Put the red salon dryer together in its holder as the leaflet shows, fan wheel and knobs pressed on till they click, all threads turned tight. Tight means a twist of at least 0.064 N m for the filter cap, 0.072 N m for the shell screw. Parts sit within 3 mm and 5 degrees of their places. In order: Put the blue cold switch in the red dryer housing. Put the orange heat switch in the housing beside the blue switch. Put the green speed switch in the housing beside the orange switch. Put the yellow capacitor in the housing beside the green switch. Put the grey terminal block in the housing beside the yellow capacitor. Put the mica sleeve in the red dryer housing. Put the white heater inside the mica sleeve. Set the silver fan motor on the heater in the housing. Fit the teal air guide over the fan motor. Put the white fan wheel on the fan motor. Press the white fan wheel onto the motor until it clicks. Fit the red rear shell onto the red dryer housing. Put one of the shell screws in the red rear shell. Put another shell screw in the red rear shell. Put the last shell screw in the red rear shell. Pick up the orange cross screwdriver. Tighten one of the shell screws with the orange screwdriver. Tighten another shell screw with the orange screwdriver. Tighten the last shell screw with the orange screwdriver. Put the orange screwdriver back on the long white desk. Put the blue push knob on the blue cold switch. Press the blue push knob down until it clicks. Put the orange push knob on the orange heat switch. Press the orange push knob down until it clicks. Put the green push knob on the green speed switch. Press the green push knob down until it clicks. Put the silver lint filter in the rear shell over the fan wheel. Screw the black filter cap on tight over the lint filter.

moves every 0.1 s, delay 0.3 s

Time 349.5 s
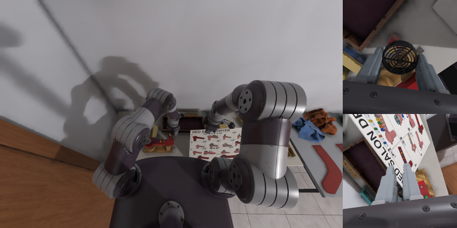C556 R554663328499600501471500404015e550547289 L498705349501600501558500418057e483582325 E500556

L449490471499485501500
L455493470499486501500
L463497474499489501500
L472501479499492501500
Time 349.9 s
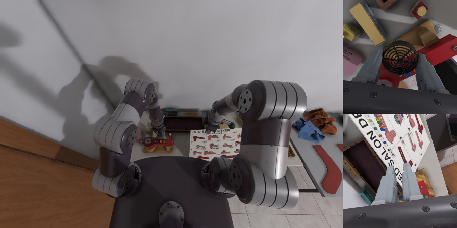C556 R554663328499600501471500404015e550547289 L473698340501600501575500434057e467573324 E500556

L483505487499495501500
L492507494500497501500
Re500500501 Le498506489
hold
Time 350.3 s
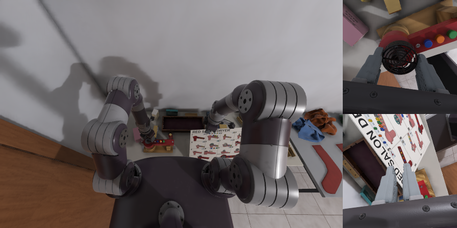C556 R554663328500600501471500404015e550547289 L459698330500600500584500446057e457573322 E500556

L500499499
hold
L500499499500500500500
hold
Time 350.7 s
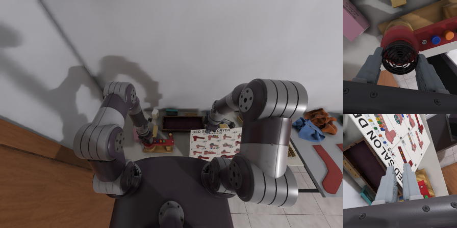C556 R554662328500600501471501404015e550547289 L457699330500600500585500448057e456573319 E500556

hold
hold
hold
L500500499
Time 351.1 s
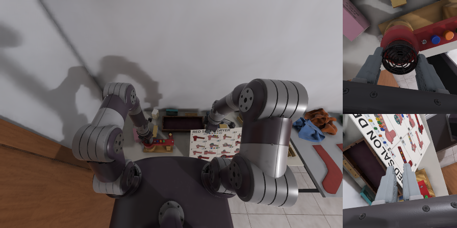C556 R554662328500600501471501404015e550547289 L458699330500600500585500448057e457573319 E500556

hold
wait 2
L500502499501500500500
L499504499502500499500
L499506499
